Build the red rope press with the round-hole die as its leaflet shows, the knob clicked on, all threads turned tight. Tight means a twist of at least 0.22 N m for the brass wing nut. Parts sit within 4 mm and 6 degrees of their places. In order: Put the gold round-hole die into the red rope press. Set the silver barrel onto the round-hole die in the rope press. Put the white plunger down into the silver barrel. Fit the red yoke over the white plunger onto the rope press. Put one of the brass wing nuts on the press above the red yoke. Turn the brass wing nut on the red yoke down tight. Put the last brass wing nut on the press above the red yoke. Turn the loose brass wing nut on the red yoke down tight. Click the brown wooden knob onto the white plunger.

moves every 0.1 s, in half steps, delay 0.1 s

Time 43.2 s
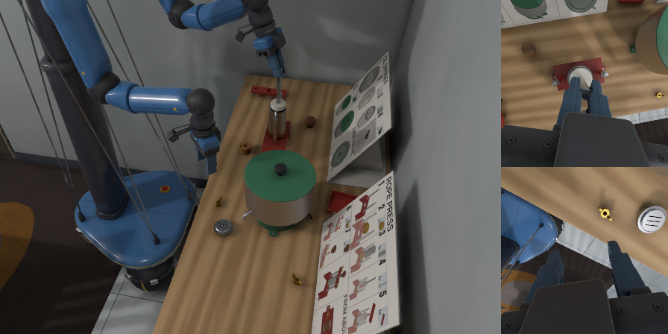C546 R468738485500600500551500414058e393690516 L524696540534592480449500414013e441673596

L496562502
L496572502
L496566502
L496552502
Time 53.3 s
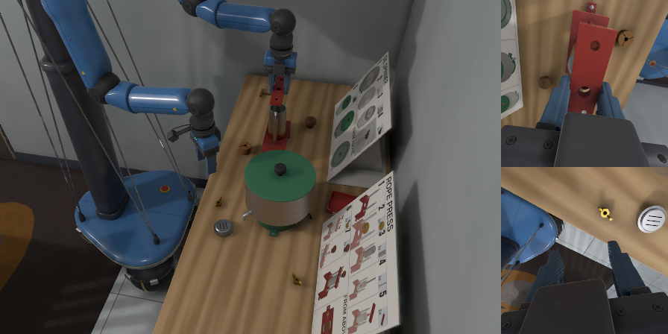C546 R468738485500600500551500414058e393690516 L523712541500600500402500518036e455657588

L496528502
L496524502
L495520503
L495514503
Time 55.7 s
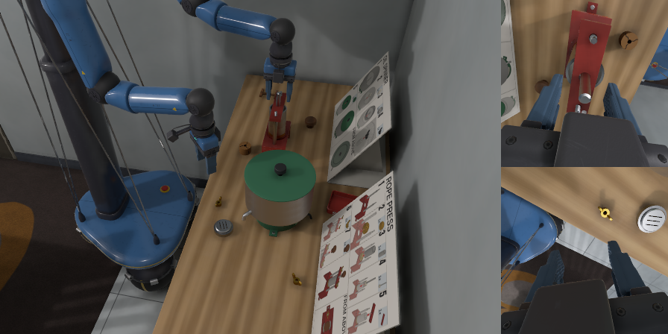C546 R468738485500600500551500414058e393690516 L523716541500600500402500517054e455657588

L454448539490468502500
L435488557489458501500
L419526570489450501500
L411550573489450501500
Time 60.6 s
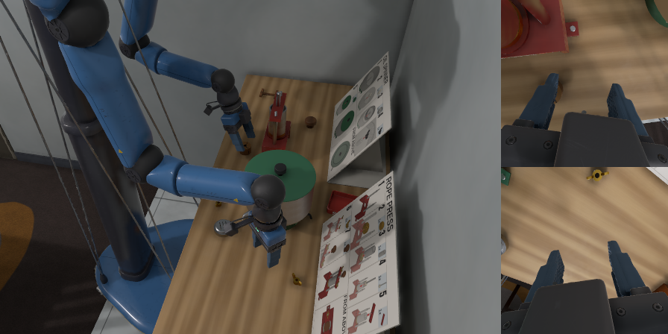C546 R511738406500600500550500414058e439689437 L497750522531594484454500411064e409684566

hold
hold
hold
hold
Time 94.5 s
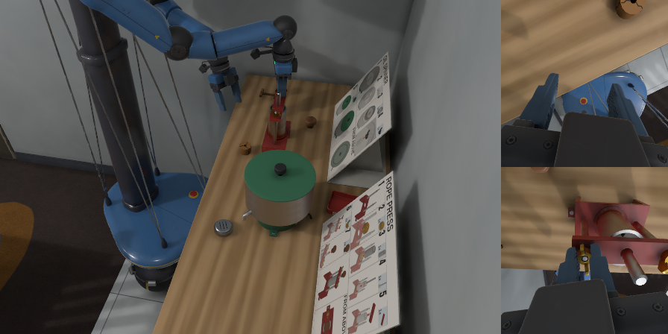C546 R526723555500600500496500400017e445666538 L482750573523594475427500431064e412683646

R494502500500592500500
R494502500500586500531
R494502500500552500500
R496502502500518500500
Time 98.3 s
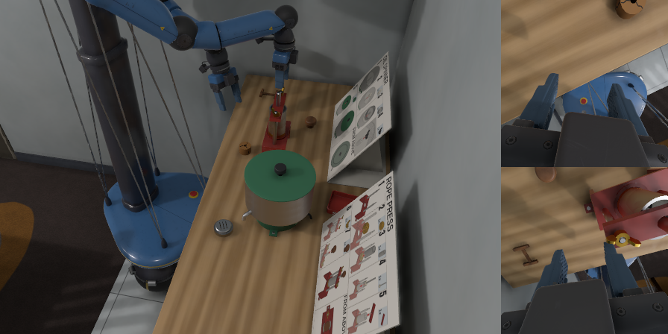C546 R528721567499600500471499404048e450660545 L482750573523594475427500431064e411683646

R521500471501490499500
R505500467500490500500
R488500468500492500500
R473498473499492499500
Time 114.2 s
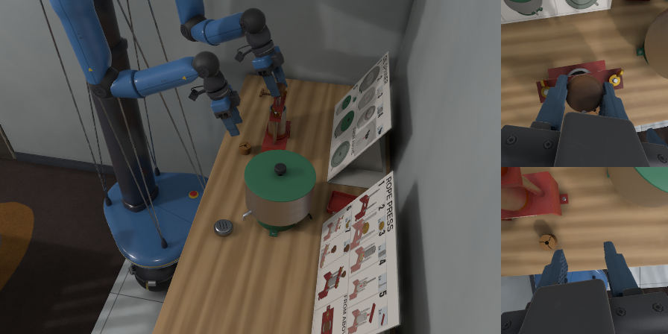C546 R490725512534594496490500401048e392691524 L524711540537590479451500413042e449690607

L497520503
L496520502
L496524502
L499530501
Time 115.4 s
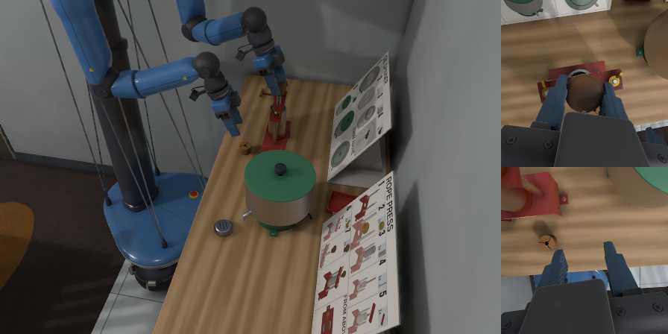C546 R491725512534594496490500401048e392691524 L524709540537591479451500413042e450690606

L496482502
hold
hold
hold
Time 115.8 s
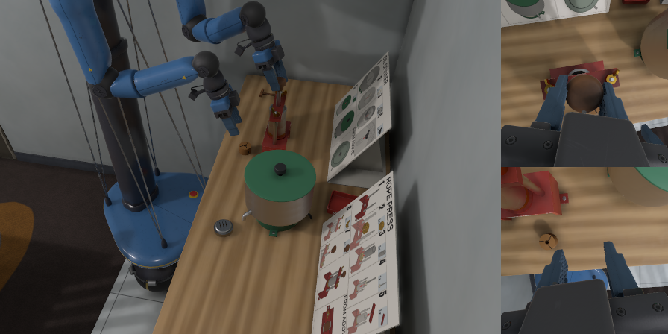C546 R490725512534594496490500401048e392691524 L524705540537590479451500413042e451689605

hold
hold
L496514502
L496530502
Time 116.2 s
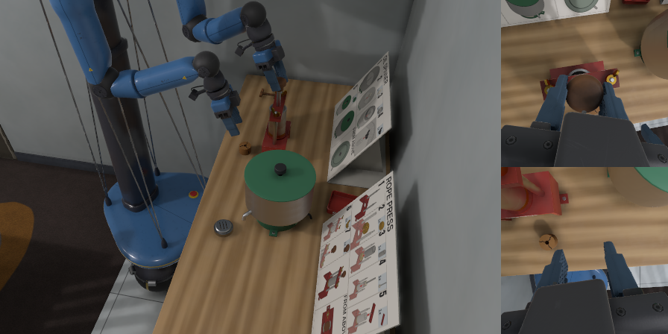C546 R490725512534594496490500401048e392691524 L524706540537590479451500413042e451689605

L496536502
L496532502500500500522
L496518502
hold
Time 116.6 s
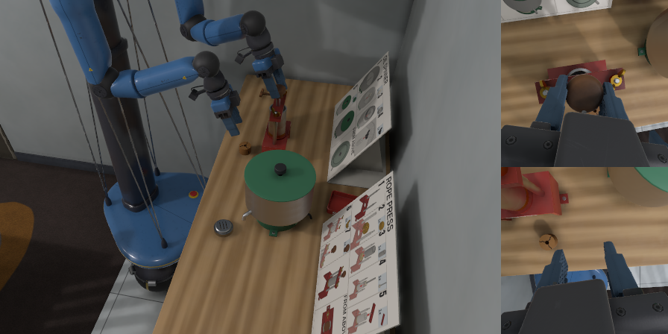C546 R490725512534594496490500401048e392691524 L524713540537590479451500413042e449690607

hold
hold
hold
L497498503
L492486506
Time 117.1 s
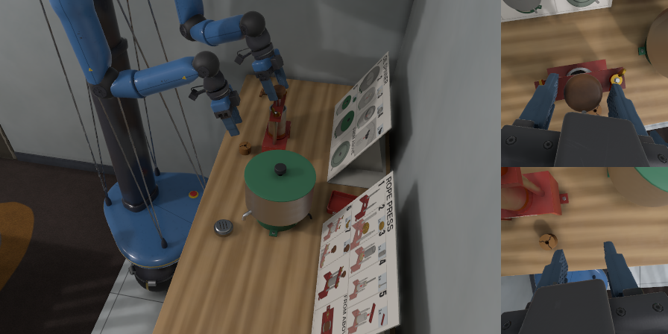C546 R490725512534594496490500401048e392691524 L524713540537591479451500413064e449690607

L486472509
L480454514
L476442524
L483442546499500499500
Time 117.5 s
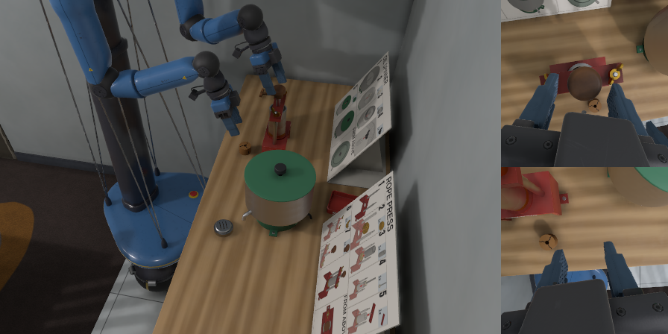C546 R490725512534594496490500401048e392691524 L521707542537590479451500413064e448690608

L494452570498500496500
L505462588497502495500
L512472597495500493500
L513478590498500493500
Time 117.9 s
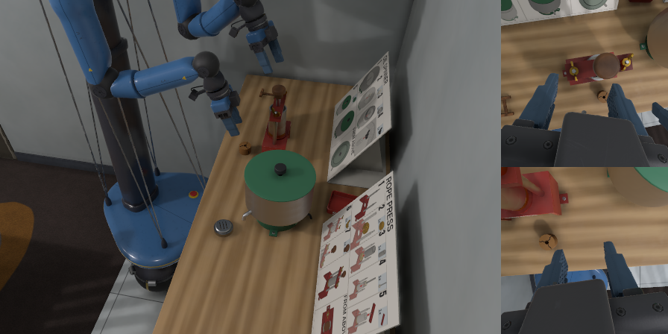C546 R490725512534594496490500401048e392691524 L520696553539589477450500413064e446691612

L511482574500500494500
L509488553498498496500
L505494537
L501498517
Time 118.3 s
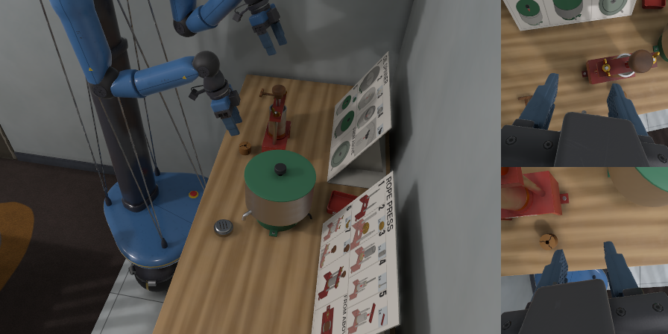C546 R490725512534594496490500401048e392691524 L523691572543587475450500413064e441691617

L499500504
hold
hold
hold
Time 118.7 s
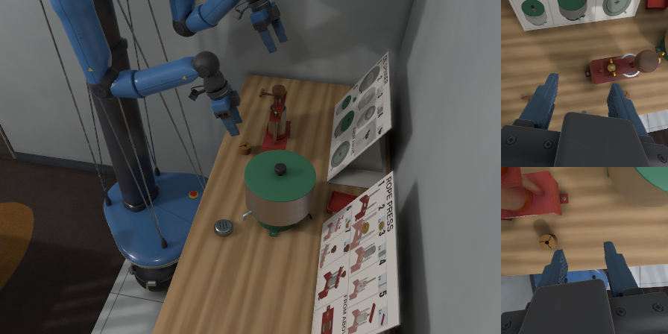C546 R490725512534594496490500401048e392691524 L523691575543587475450500413064e441691617

hold
hold
hold
hold
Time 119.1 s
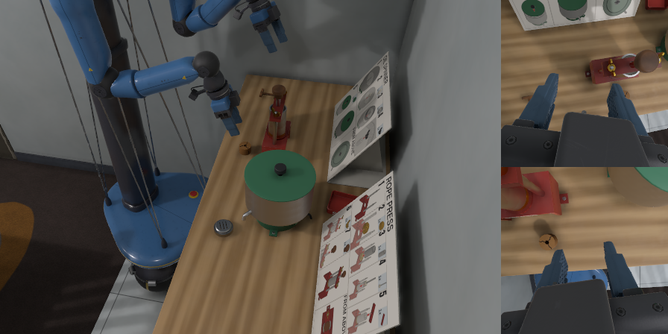C546 R490725512534594496490500401048e392691524 L523691574543587475451500413064e441691617

hold
hold
hold
hold
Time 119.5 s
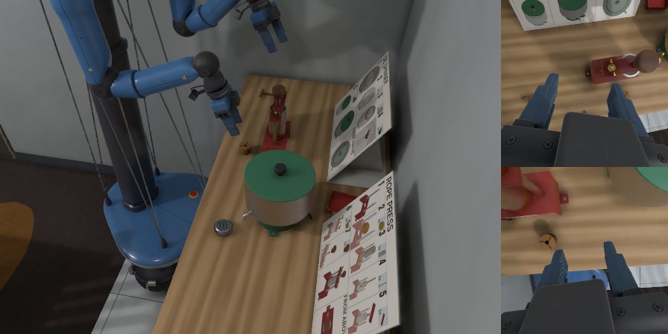C546 R490725512534594496490500401048e392691524 L523691574543587475451500413064e441691617

done
